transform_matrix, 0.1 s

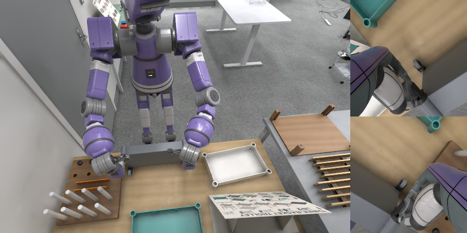R 452 -177 175, -81 0 -58, 58 1 -81, 19, tips 14 23 124, 15 68 124, 6 45 63, -10 43 55. L 451 149 176, -80 13 -58, -59 -1 81, 18, tips 12 -24 123, 15 -70 125, 6 -45 62, -10 -43 56. Base. Camera 851 45 989, -63 7 -77, 12 99 0
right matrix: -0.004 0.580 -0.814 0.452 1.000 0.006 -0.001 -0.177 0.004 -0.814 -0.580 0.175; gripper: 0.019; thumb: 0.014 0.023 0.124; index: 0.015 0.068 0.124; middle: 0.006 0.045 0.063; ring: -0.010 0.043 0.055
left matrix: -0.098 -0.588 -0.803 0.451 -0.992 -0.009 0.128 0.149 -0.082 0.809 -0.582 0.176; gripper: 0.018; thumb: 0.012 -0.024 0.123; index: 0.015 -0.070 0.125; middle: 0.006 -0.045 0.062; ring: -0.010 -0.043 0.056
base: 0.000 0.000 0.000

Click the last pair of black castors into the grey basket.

right matrix: -0.007 0.582 -0.813 0.451 1.000 0.008 -0.002 -0.176 0.006 -0.813 -0.582 0.175; gripper: 0.005; thumb: 0.015 0.028 0.123; index: 0.016 0.063 0.123
left matrix: -0.099 -0.589 -0.802 0.450 -0.992 -0.009 0.129 0.149 -0.083 0.808 -0.584 0.175; gripper: 0.004; thumb: 0.013 -0.029 0.122; index: 0.016 -0.064 0.124; ring: -0.010 -0.043 0.055
